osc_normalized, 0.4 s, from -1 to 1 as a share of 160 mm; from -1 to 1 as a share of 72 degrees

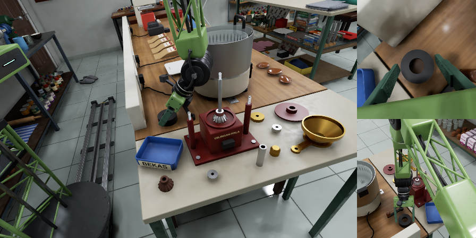R 682 99 26, -54 18 -82, 31 95 0, 88. Base. Camera 788 -480 461, -8 78 -62, 99 0 -13

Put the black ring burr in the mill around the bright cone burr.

[-0.001, -0.002, 0.002, 0.000, 0.000, 0.000, -0.23, 0.000, 0.000, 0.000]
